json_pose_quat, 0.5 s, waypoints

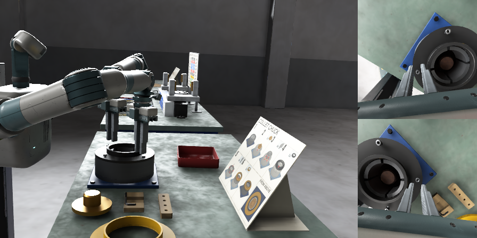R 544 -77 136, 0 0 -100, 73 -68 0, 21. L 401 65 136, 1 0 -100, 80 -60 0, 21. Base. Camera 756 -1365 520, -6 98 -20, 100 7 5
{"right": {"position": [0.544, -0.077, 0.136], "rotation": [0.000, 0.917, 0.398, -0.002], "gripper": 0.021}, "left": {"position": [0.401, 0.065, 0.136], "rotation": [0.000, 0.896, 0.444, 0.004], "gripper": 0.021}, "base": [0.000, 0.000, 0.000]}

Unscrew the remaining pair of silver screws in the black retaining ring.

{"right": {"position": [0.555, -0.065, 0.129], "rotation": [0.002, 0.973, -0.230, -0.001]}, "left": {"position": [0.389, 0.054, 0.128], "rotation": [0.001, 0.985, -0.174, 0.000]}, "base": [0.000, 0.001, 0.000]}
